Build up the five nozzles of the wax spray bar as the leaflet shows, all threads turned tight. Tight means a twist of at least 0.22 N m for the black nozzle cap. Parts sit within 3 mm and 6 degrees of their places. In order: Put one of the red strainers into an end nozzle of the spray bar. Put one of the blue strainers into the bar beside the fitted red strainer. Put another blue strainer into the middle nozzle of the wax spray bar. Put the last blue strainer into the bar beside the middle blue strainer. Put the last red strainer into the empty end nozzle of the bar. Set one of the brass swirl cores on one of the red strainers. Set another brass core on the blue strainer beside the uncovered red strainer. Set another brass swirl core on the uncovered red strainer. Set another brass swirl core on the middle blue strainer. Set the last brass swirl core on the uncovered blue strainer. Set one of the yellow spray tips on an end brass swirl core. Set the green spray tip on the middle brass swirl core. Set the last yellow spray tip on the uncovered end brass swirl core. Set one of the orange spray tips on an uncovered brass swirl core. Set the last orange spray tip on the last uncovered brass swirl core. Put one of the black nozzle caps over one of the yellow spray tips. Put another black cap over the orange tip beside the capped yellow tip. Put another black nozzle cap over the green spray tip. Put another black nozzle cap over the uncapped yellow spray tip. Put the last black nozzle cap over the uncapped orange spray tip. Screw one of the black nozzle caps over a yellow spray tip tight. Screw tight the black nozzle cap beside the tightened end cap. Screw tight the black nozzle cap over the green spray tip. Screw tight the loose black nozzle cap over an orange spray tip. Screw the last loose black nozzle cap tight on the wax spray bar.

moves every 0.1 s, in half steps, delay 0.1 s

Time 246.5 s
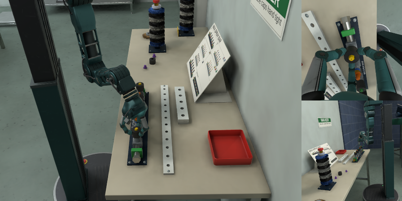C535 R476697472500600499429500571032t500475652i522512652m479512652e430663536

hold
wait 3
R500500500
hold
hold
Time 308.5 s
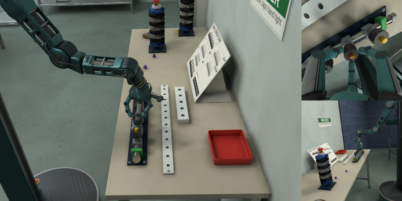C535 R476696493483598486423478440044t500468652i525514652m474515653e409627507

R498498500502380500500
R498500500500380500500
R498502500500380500500
R500502500500380500500
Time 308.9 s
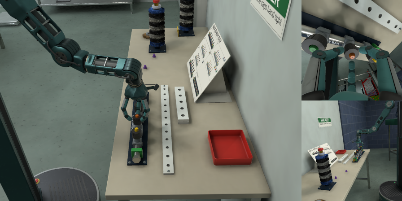C535 R476695493499598478494478403045t500469652i527515652m473515653e413624506

R500504498500380500500
R500504498500382502500
R500504498500382502500
R500502500500382500500
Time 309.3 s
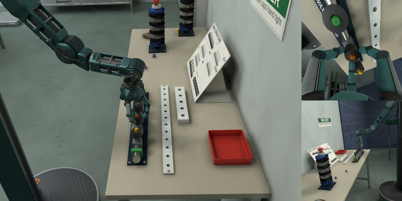C535 R476696493516598485569478431045t500469652i527515652m473515653e417621505

R500500500500380500500
R500498500500380500500
R500496500500380500500
R500496500500382500500
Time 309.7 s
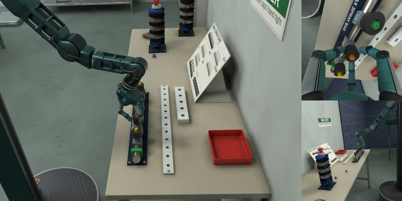C535 R476696493522598502597478506045t500469652i527515652m473515653e419619507

R502496500498380500500
R502496500498380500500
R500498500500380500500
R500498500500382500500
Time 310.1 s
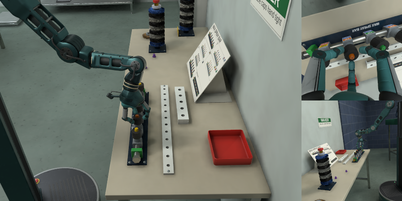C535 R476695493513598517560478577045t500469652i527515652m473515653e416622509

R500500500500382500500
R502502500500380500500
R502504500500380498500
R500504502500380498500
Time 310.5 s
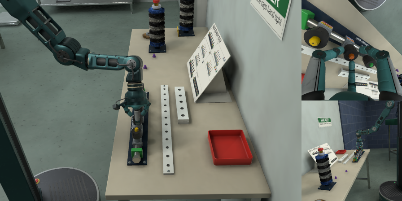C535 R476695493495597522483478596045t500469652i527515652m473515653e412625510

R500506502500384498500
R500504500498400498500
R500502500498422500500
R500500500500456500500
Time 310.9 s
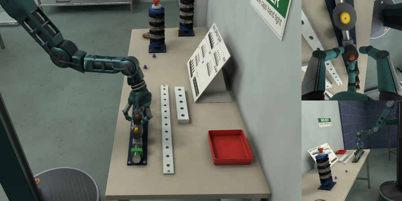C535 R476696493482598512419479555045t500469652i527515652m473515653e408628510

hold
hold
hold
R498502500500504500500t500505500i496498500m505497500
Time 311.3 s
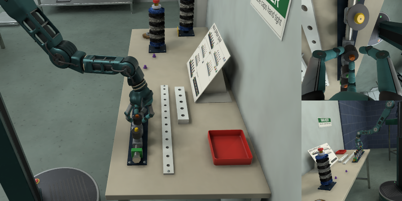C535 R476696493480598508410479538045t500469652i527515652m473515653e408628509

R498502500500508500500
Rt500505500i496498500m505497500
Rt500499500i496498500m505497500
Ri496498500m501499499
